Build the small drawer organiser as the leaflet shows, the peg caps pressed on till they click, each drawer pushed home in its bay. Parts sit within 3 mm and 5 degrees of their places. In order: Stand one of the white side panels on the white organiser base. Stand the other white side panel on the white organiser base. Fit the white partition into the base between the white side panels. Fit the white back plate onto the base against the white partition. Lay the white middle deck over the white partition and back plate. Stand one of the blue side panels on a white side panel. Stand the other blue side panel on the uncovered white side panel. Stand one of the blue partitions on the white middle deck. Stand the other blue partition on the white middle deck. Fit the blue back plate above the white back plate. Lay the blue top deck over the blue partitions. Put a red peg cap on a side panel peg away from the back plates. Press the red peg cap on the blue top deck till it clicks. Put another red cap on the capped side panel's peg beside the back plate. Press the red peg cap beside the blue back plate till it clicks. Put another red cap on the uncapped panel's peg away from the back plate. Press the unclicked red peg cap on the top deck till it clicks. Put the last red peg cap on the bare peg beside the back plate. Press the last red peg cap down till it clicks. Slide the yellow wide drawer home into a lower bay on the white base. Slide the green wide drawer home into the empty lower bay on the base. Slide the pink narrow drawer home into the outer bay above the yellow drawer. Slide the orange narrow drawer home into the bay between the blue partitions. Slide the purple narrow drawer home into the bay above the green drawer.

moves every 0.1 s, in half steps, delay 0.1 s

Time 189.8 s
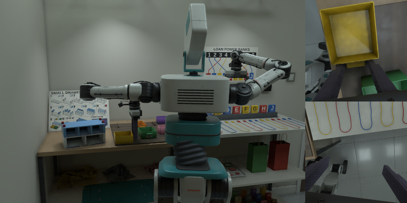C511 R632575668500600500600500494128e676526610 L473634642500600500478500597044e415557595

L500500500500500500490
L500498502500500500490
L500484500500500500490
L500466500
L500444500
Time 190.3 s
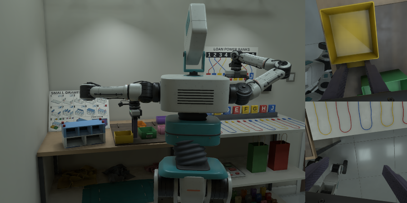C511 R632575668500600500600500494128e676526610 L473633642500600500478500597039e415556595

L498424500500502500500
L495410497500504500500
L491404494500506502500
L483404492498510502500
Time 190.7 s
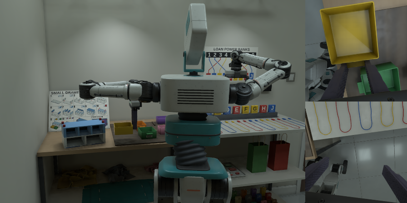C511 R632575668500600500600500494128e676526610 L472614641500600501479499598039e414554593

L474410488498516500500
L460428479498526500500
L443452469500538500500e496490436
L429474460500548500500e500498408
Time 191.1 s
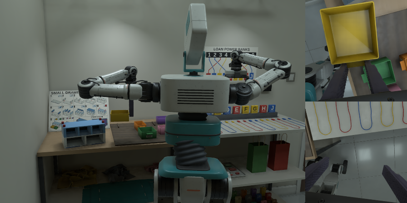C511 R632575668500600500600500494128e676526610 L465597638500600500496500600039e414551584

L420486456500552502500e506502397
L420496456500552502500e517490401
L428502462500548502500e522480409
L450508475500534502500e519478432
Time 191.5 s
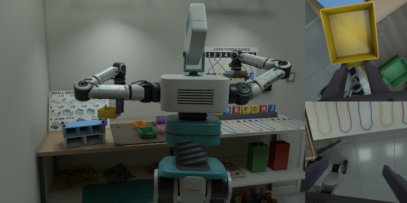C511 R632575668500600500600500494128e676526610 L448594629501600500533500594039e417549562

L472512486500520502500e512486462
L487510495e506492483
hold
hold
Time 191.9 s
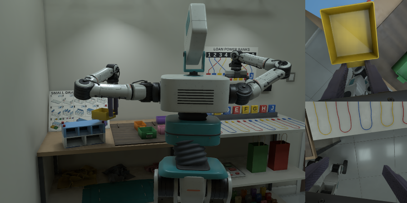C511 R632575668500600500600500494128e676526610 L443596626500600500545500589039e419547557

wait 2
B500500501
B496500511
B490500528
L499498496 B485499542
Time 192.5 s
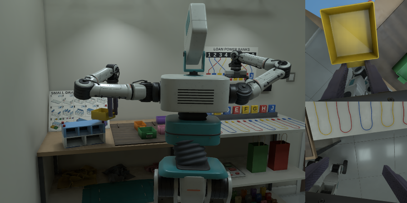C511 R631575668500600500600500496128e676526611 L442596624500600500544500590039e419547555

R497498497 B484499546
B486500539
B492500523
hold
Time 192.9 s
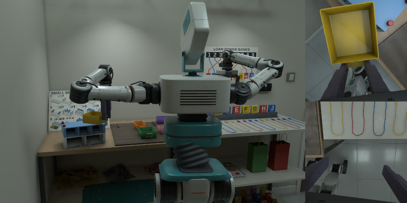C511 R617575671500600500600500508128e669526620 L436596603500600500532500595039e422547532

R503502503 L501500504
hold
hold
R498498498
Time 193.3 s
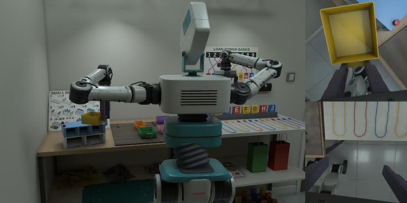C511 R616575671500600500600500509128e668526621 L436596602500600500531500595039e422547530

hold
hold
L494506489500506500500e512488484
L485514474502516502500e527482461
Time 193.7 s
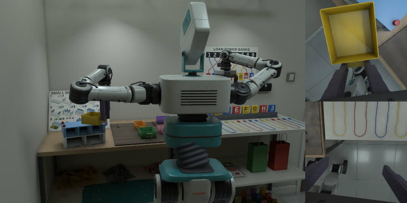C511 R616575671500600500600500509128e668526620 L435597601500600500532500595039e423546529

L473532455503528505500e545490436
L460552440503538505500
L448566439503546505500
L438570447503548505500
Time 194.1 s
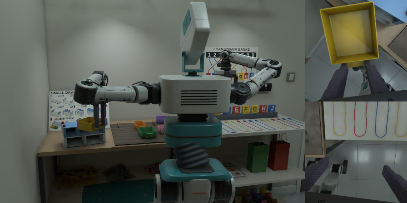C511 R616575671500600500600500509128e668526620 L426607590498600503557499582039e434546513

L428570462503548507500
L426570476503546507500e516518483
L436576484503538505500e503522497
L451576491503528503500
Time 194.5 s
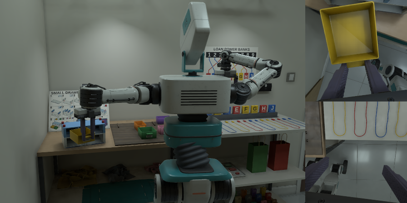C511 R616575671500600500600500509128e668526620 L412623583497600506580499560039e438550509

L470564496503516503500
L488546499502506502500
L496524501500502502500
hold
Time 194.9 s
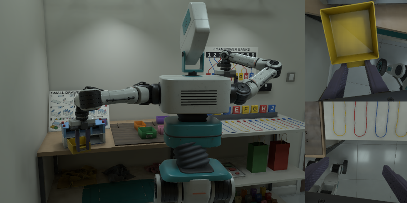C511 R616575671500600500600500509128e668526620 L407634583496600507584500553039e437551510

hold
hold
L499500506
L496502509
L494502511
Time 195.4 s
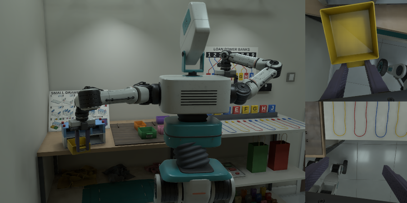C511 R616575671500600500600500509128e668526620 L407634584496600507585500553039e436551511

L494502511502500500500
L494504511
L494506511
L494504511
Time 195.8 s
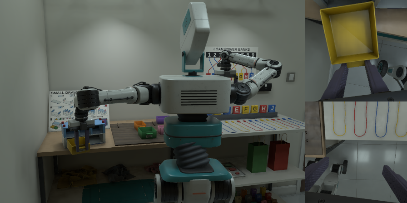C511 R616575671500600500600500509128e668526621 L406635586496600507585499553039e435551512

L495502511
L500500508e494508507
L505500507500502500500
L499500504500508500500
